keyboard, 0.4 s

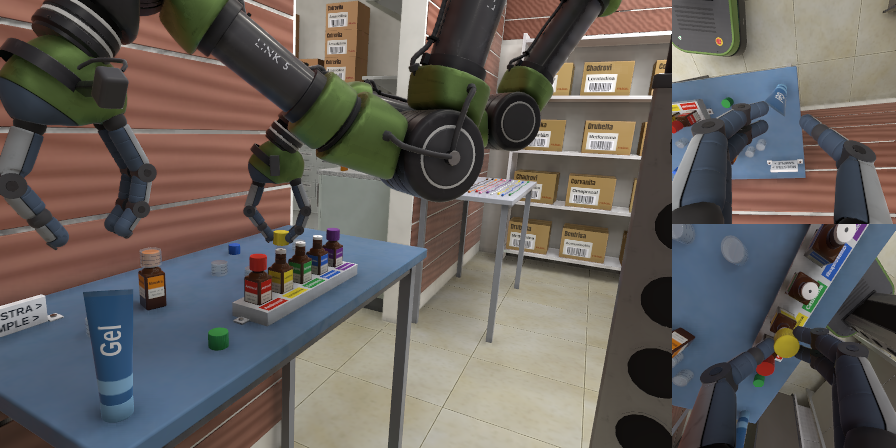R -89 180 731, 5 100 0, 100 -5 6, 17, tips 0 -17 145, 12 18 146, -12 17 146. L -216 92 385, 5 100 5, -68 7 -73, 34, tips 0 26 146, 12 -25 147, -12 -25 147. Base. Camera 1091, 1 22 98, 100 -4 0

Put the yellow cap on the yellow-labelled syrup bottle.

R> a1 f14 x15 thumb 0 -1 0
